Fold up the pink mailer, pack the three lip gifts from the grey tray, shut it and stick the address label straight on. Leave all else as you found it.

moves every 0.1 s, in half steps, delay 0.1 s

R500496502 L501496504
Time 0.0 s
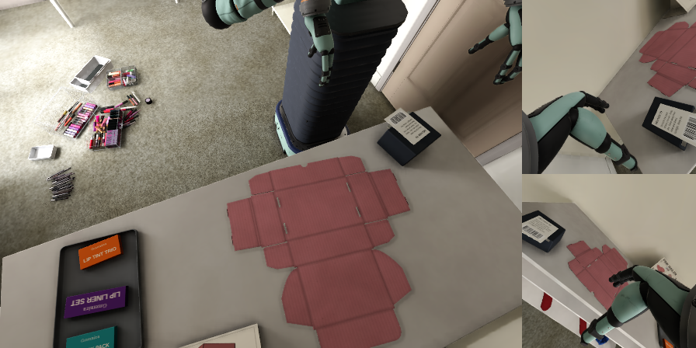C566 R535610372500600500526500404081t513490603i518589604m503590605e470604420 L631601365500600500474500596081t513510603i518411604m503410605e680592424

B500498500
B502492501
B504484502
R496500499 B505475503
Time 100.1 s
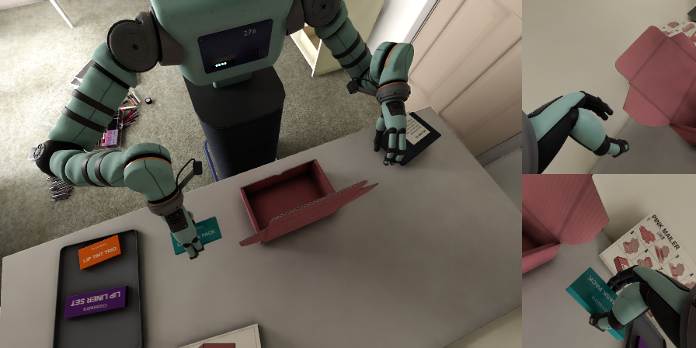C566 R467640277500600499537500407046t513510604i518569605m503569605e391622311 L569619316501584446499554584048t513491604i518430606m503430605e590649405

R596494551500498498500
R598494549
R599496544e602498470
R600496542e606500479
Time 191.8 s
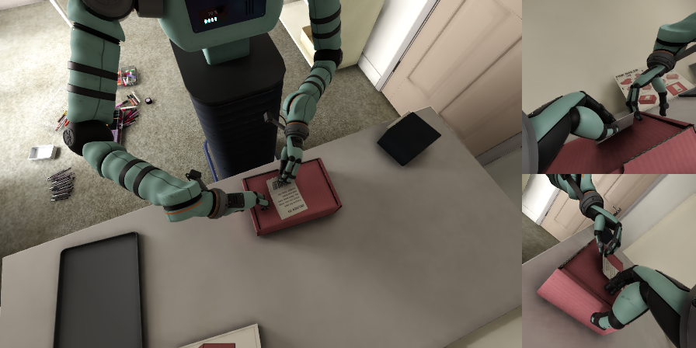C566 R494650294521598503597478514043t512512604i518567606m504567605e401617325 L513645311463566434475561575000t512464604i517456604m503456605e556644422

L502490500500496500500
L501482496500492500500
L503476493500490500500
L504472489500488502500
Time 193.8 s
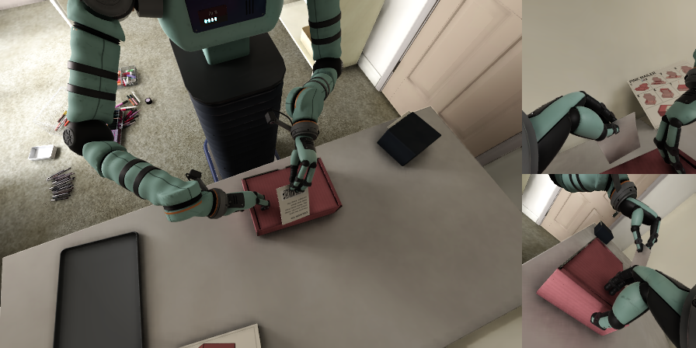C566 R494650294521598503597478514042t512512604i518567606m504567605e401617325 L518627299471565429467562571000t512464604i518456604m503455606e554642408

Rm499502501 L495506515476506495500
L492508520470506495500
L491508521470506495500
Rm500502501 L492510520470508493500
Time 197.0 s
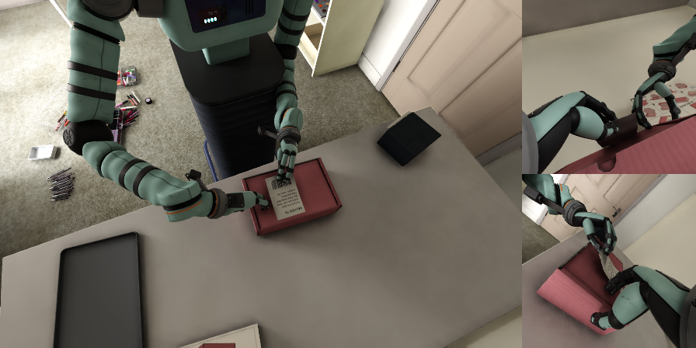C566 R494650294521598503597478514043t512512604i518567606m504567605e401617325 L513645311477538411479588543000t513463604i520456604m503455605e519647433

R502486501500504502500 L502496500518500506500
R511474502501506504500 L502494500525500509500
R523468501499508506500m500499500 L502494500529500510500e565504487
R544472502498510511500 L502494500529500510500
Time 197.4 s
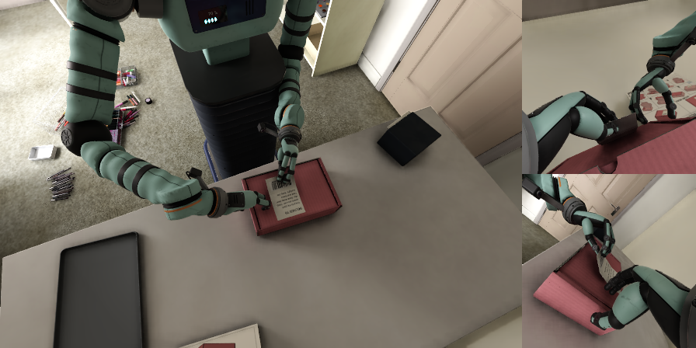C566 R495647293520598502597480510043t512512604i518567606m504568606e402615323 L513644311475550417474579555000t513464604i520456604m503455605e531648432

R563480504499514515500 L500494500529500510500
R573488503500518518500 L500494500527500510500e547498472
R577494502500520518500 L500496500522500507500
R566502503499516515500 L500498500513500503500
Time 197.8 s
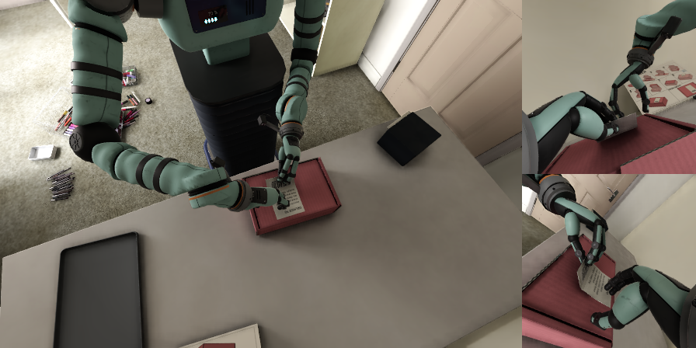C566 R508644293508600501600492499043t512512604i518567606m504567606e417610317 L513644311470564429469564570000t513464604i520456604m503455605e540648427

R548510503499512513500 L500496502
R528516504499508506500
R511522504499504502500
R502518501
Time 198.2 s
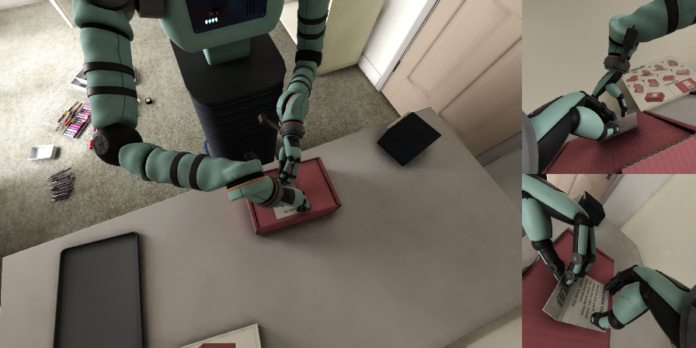C566 R518647294500600501600500491043t512512604i518567606m504567606e425610317 L513644311470566431468561573000t513464604i520456604m503455605e541648426

R500512502
R499512502
hold
Rt501500500
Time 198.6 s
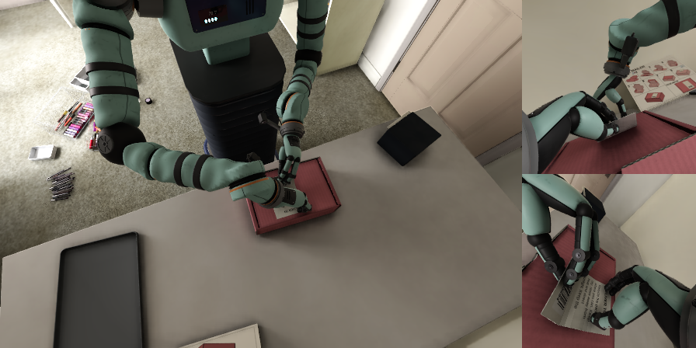C566 R518649294501600500600499490042t512512604i517566605m504566605e426610317 L513644311470566431468561573000t513464604i520456604m503455605e541648426

Rm500502501 L500498500t503484493i497511495m500507496
hold
hold
Ri501501500
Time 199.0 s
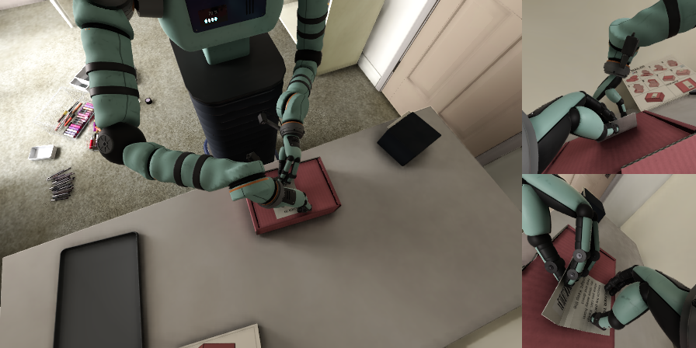C566 R518649294501600500600499490042t512512604i517566605m504566605e426610317 L513644311470566431468561573000t513464604i518456604m503455605e541648426

Rt501500501m499503501 L500496500
hold
Ri500501500 L500498500
Ri500501500
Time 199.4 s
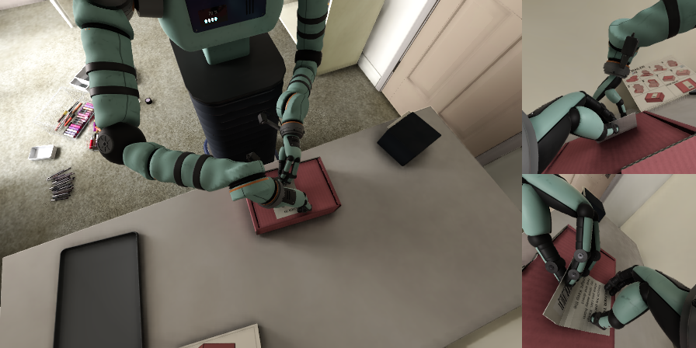C566 R518649294501600500600499491042t512512605i518566605m503566605e426610317 L513644311470566431468561573000t513463604i518456604m502455605e541648426

Rm500504502
Rt502500500 Lt502492497i499506498m501503499
Lt501500500i500501500m500501500
Lt500501500i500499500m500499500
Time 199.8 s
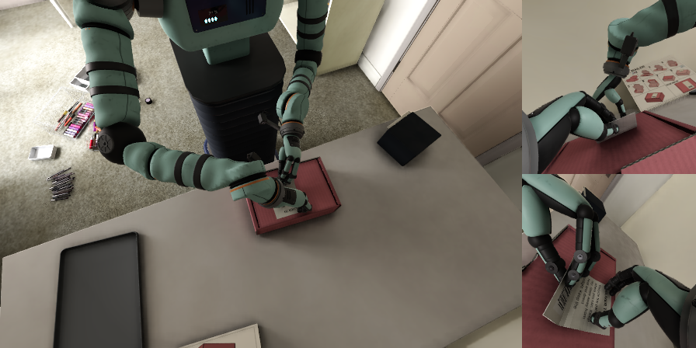C566 R518649294501600500600499491042t512512605i518567605m503566605e426610317 L513644311470566431468561573000t512464604i517456605m503455605e541648426

Rm500505502 Lt500502500i500498500m500498500
Lt500502500i500497500m500497500
Lt500503500i500497500m500497500
Rt502500500 Lt500511500i500491500m500492500
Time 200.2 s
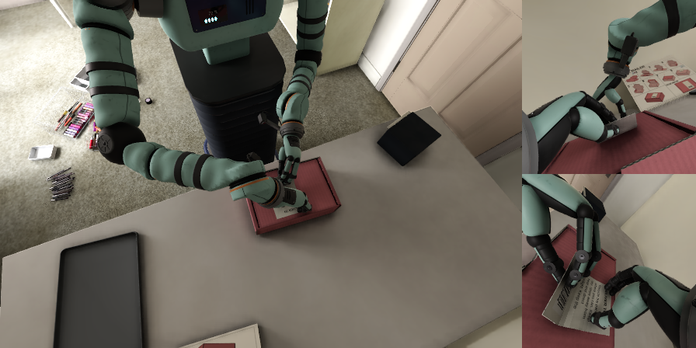C566 R518649294501600500600499491042t512512605i518567605m503566605e426610317 L513644311470566431468561573001t512466604i518453605m503452606e540648426

Ri499501501 Lt501514500i500491501m500491500
Rm500506502 Lt501514500m501493500
Lt502511500i500497500
Rm500506502 Li500499500
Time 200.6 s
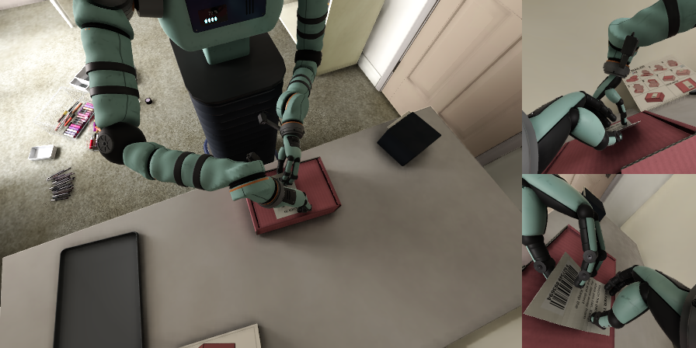C566 R518649294501600500600499491042t513512605i518567606m503566605e425610317 L513644311470566431468561573023t512479604i518445606m503444606e540648426

Rm500506502 Lt500499501
Lt500496501i500499500
Ri500500499m500506502 Lt499495500
hold
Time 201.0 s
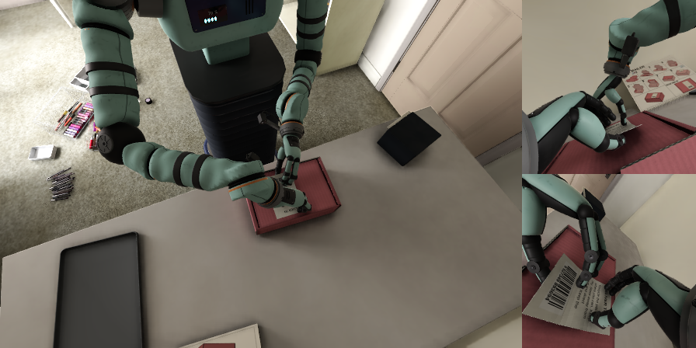C566 R518649294502600500600498491042t514512605i518567606m503566605e425610317 L513644311470566431468561573025t513481605i518444605m503443606e540648426

L500498502
Rt499500500m500507502 L501498504t500499500
L499496506
L498496509
